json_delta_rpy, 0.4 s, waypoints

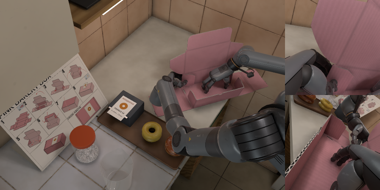R 521 -141 908, 1 2 -100, 33 94 2, 89, tips 17 -6 123, 28 99 125, 6 99 124, -13 40 67. L 615 -22 934, -18 -87 -46, -98 21 0, 2, tips 18 -43 118, 25 -62 122, 6 -61 120, -13 -40 61. Base. Camera -93 639 1995, 54 -32 -78, -51 -86 1

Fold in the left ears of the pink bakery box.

{"right": {"position": {"x": -1.6, "y": -0.6, "z": -9.7}, "rotation": {"roll": 0.8, "pitch": 0.8, "yaw": -0.7}, "grip": 0.76, "thumb": {"thumb_x": 2.1, "thumb_y": 12.7, "thumb_z": 1.9}, "index": {"index_x": -0.5, "index_y": 0.0, "index_z": 0.0}, "middle": {"middle_x": 0.0, "middle_y": -5.9, "middle_z": 0.9}, "ring": {"ring_x": 0.0, "ring_y": 0.0, "ring_z": 0.1}}, "left": {"position": {"x": -4.8, "y": -4.2, "z": -2.0}, "rotation": {"roll": 0.1, "pitch": 0.2, "yaw": -0.1}, "grip": 0.00, "thumb": {"thumb_x": 0.3, "thumb_y": -6.0, "thumb_z": -1.1}, "index": {"index_x": -1.3, "index_y": 10.9, "index_z": -2.3}, "middle": {"middle_x": 0.0, "middle_y": 7.9, "middle_z": -0.6}, "ring": {"ring_x": 0.0, "ring_y": -1.0, "ring_z": -3.8}}, "base": {"forward": 0.1, "left": 0.0, "turn_left": 0.0}}
